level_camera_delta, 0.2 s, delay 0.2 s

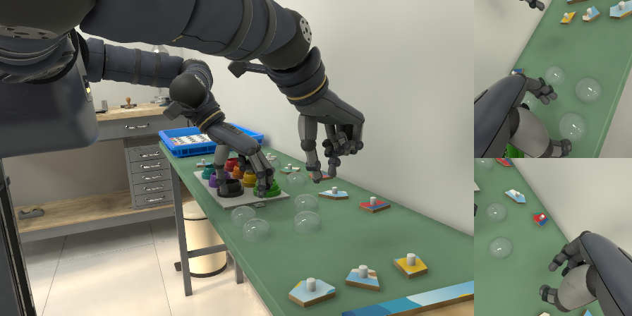R 124 164 582, 0 100 0, 74 0 67, 12, tips 15 28 124, 15 66 125, 7 44 74, -10 41 66, -21 39 60. L -9 231 735, 0 100 0, -94 0 34, 63, tips 15 -10 124, 24 -88 126, 7 -88 125, -10 -40 65, -21 -39 59. Base. Camera 301, -2 22 97, 100 8 0

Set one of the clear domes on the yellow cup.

R500500500500500500501t500500500i500500500m500500500r500500500l500500500 L500503500500500500501t500503501i500501499m500502500r499500501l500500501 B500500500
